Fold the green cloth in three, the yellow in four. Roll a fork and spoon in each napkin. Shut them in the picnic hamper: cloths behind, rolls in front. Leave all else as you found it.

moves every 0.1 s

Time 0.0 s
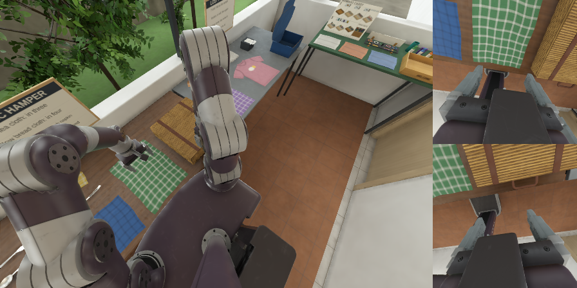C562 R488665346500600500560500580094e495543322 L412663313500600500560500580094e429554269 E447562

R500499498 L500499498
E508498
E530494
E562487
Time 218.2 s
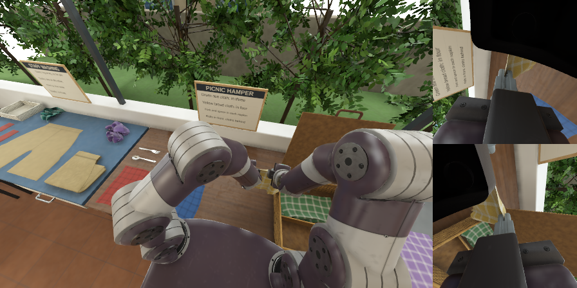C548 R568647339517575564519434572002e556540278 L537649347517574565481567428005e493549289 E515548

hold
hold
hold
hold
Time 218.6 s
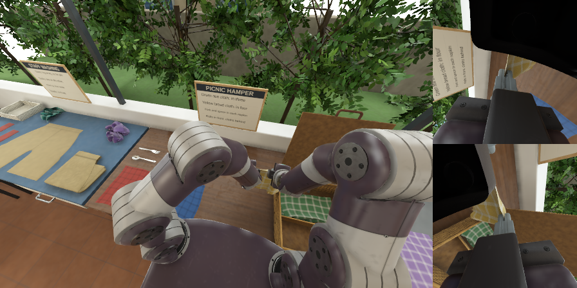C548 R568647339517575564519434572002e556540278 L537649347517574565481567428005e493549289 E515548

hold
hold
hold
hold
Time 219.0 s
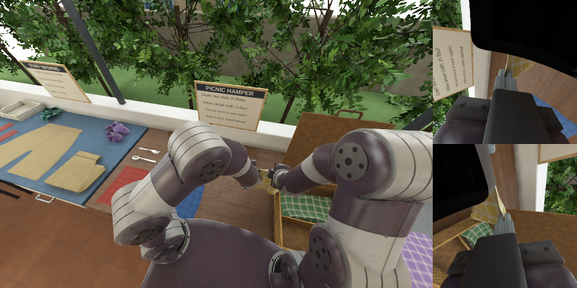C548 R568647339517575564519434572002e556540278 L537649347517574565481567428005e493549289 E515548

hold
hold
hold
hold
hold
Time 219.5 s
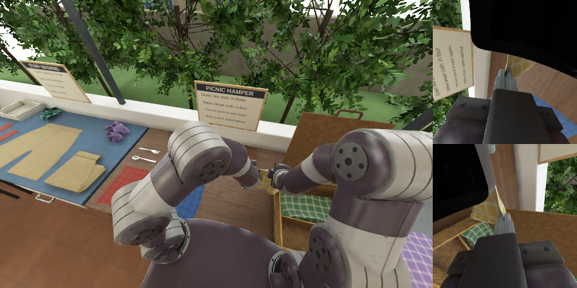C548 R568647339517575564519434572002e556540278 L537649347517574565481567428005e493549289 E515548

R497501501500498500500 L496501500498500497500
R495503502500497501500 L493503501496500494500
R493504504500496501500 L490504501494500491500
R491505505499495501500 L488505500493500489500
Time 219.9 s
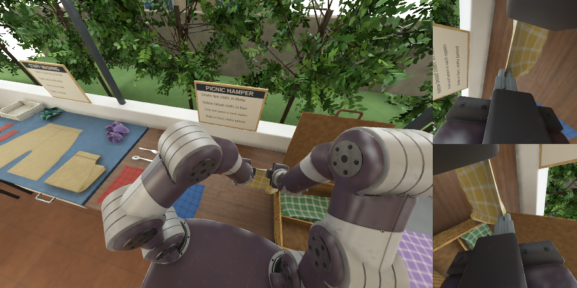C548 R566649340513575565516434573002e556541279 L534650347525576560488564424005e489549289 E515548

R490506505499494501500e500502505 L487506499492500488500e477506498
R490505505499495501500 L488506499492500488500
R491504504500495501500e500502504 L490505498492500489500e479510495
R491503502500495501500e500502504 L491503498494500490500e485506498
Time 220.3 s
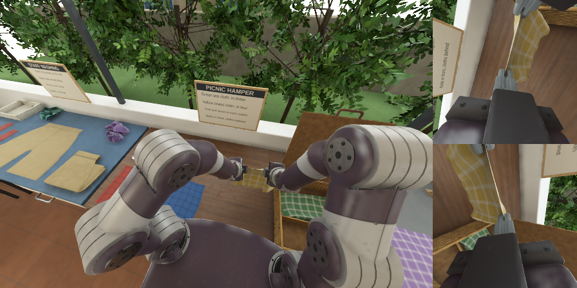C548 R562650342507576564512435575002e556542282 L530652347538577552498556417005e479552288 E515548

R491505501498495500500 L491504496493499493500e493500502
R490505501495493498500 L491505495491496496500e498496505
R489505501492491497500e499498506 L490506493489493499500e502493506
R489506500491490497500e499499501 L489506490489491501500e503492505
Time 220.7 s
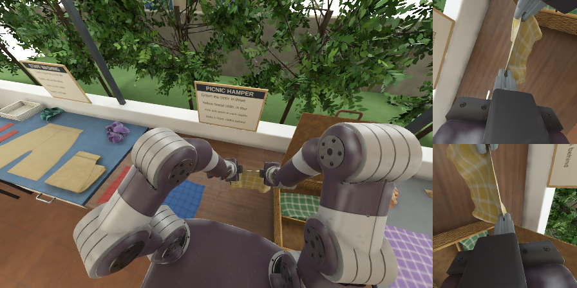C548 R558654343503581558502442581002e555543285 L526656345538581544507545411005e478552289 E515548

R489506499490490497500e497504495 L489506486489491502500e503492503
R488504498490490496500 L489505484488491502500e503493502
R488504498490490496500e497500502 L490505484488490502500e503492503
R488504498490490496500e496502505 L491504484489490502500
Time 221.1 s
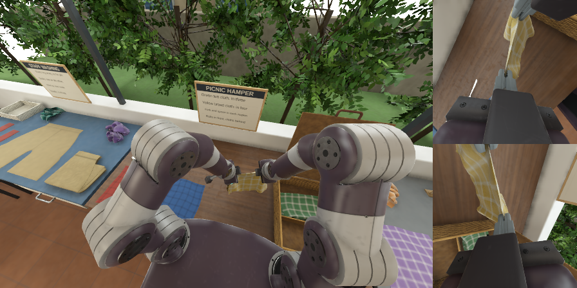C548 R554656343500589546487454588002e554543285 L522658339530589535519530406005e479548290 E515548

R489505498490490497500 L491505483489491503500e501498499
R488503497490490497500 L491504483490491504500e500499496
R487503494490489497500e498501504 L491503482490490505500e502497499
R486503492490490498500 L492503481490490505500e506496501
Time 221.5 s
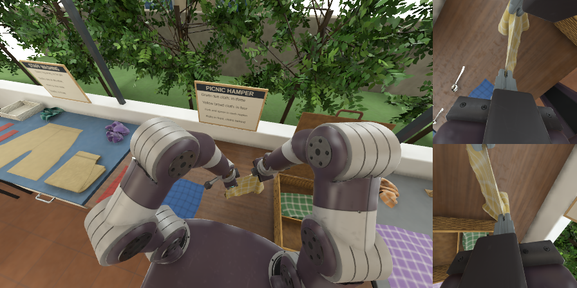C548 R549658341498595533471468590002e552545287 L518660332521595524530517406005e479547290 E515548

R487504491489490498500e497500504 L493504481490490505500e507495504
R488504491489490498500e497502502 L493505481490490504500e508496505
R490506490490490498500e494507506 L494507480490491504500
R491509488491492498500e494507509 L495509480491493505500
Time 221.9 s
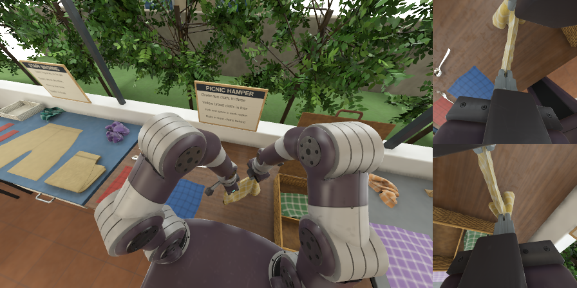C548 R545661338498598518458483589002e550547289 L516662324513598513542506410005e482546291 E515548

R492513487491493498500e494508512 L495512480492493506500
R493516487491494498500e494511514 L496515481493494506500
R493517490492495499500e494512516 L497517485494495505500
R493518495494496500500e494513516 L497518492495496504500
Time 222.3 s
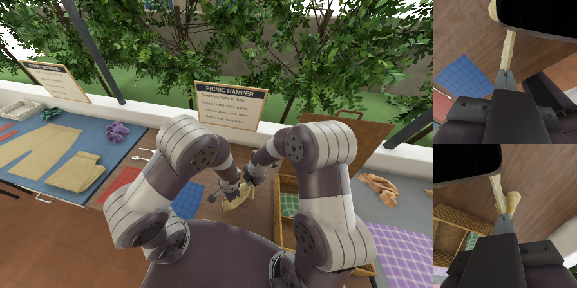C548 R542668334499600505451495587002e547551295 L514669318504600504549502413005e488549294 E515548

R493518501496498500500e494515517 L497518499497498502500
R493519506e494517517 L495519505498499501500
R492519510499500500500e493517517 L493519510
R491519513e493519518 L491519514500500501500
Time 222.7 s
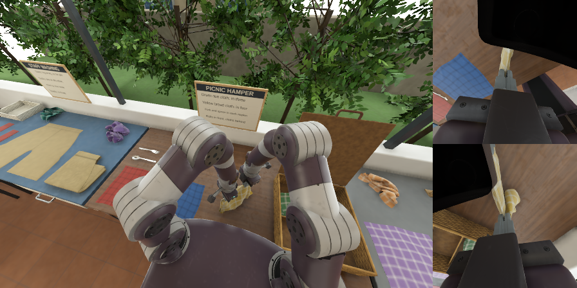C548 R539676337499600502450498586002e544557302 L512677320502600501551500414005e492554300 E515548

R490520516e493521519 L490519517
R490520517500500500500 L490520518500500501500
R490520518499500500500 L489521518
R490520518 L488520518
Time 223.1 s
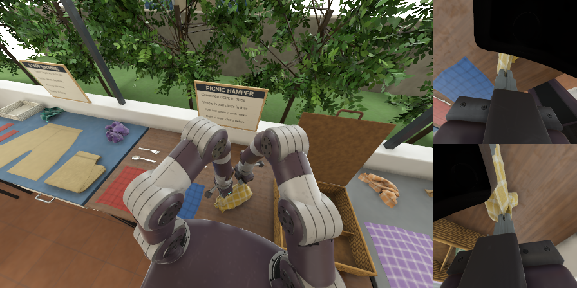C548 R534685344500600500450500586002e541566309 L507686328501600500551500414005e493561309 E515548

R490520517 L489519518500500500500
R490520515 L490519517
R491519515500500500500 L490519516500500501500
R491519515 L490519515
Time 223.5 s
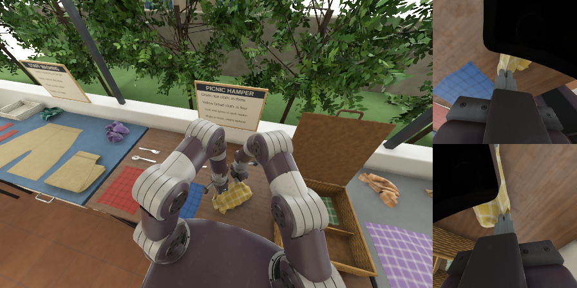C548 R531693352500600499450500586002e539576315 L503695335500600499551499414005e493569318 E515548

R491519515 L491519515
R491519514 L491518515
R490518514 L491518515
R490518514 L491518515
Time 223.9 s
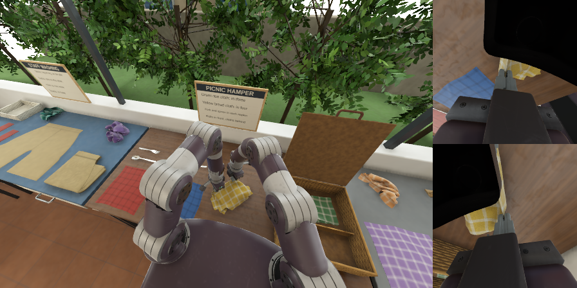C548 R526702358500600499450500587002e536586319 L499703342500600499551500414005e491577325 E515548

R490518515 L491518515
R491518515 L491518515
R492516513 L491516514
R494513510 L493512511
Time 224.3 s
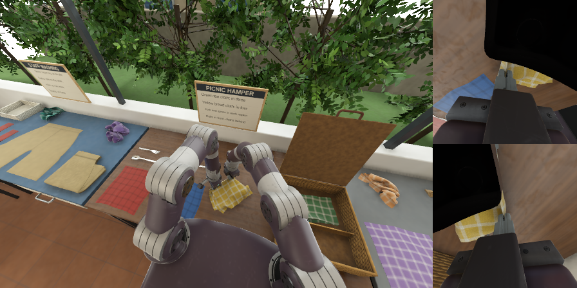C548 R523709364500600499450501587002e534597322 L495711348500600499551499414005e489585330 E515548

R496508507 L495508507
R498503503 L498503503
hold
hold
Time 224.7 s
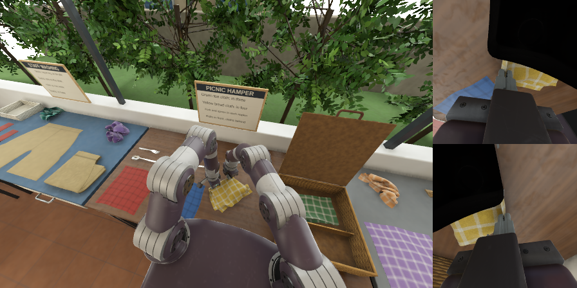C548 R522711366500600500450500587002e533601323 L494712350500600500551500414005e488587332 E515548

hold
hold
hold
L501499499
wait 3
R500499499500499500510
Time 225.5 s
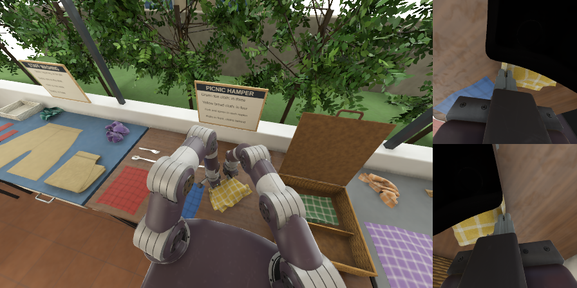C548 R522711366500600500450500587002e533601323 L495712350500600500551500414005e488587332 E515548

R500499499500499500505
R499499499500500500500
R499499499500500500507
hold
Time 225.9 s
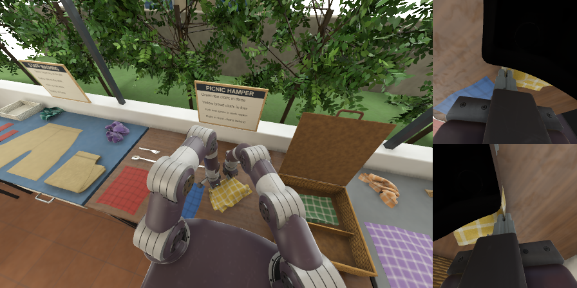C548 R522711366500600500449500586004e533601323 L495712350500600500551500414005e488587332 E515548

hold
R500499499500500500506
hold
R500499499500500500506
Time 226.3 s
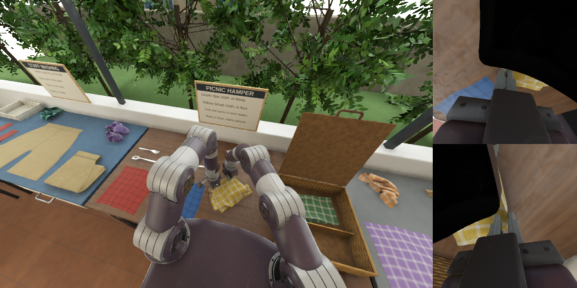C548 R522711366500600500449500586017e533601323 L495712350500600500551500414005e488587332 E515548

hold
R500498499500500500506
hold
R501494498
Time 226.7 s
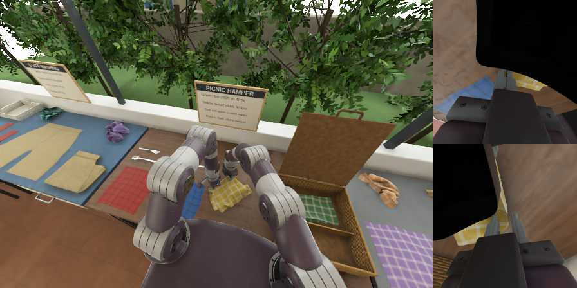C548 R521711366500600500449500586029e533601323 L495712350500600500551500414005e488587332 E515548

R503488497
R504480496
R506473494 L501499499
R509474490500500500507 L500499499499500499500
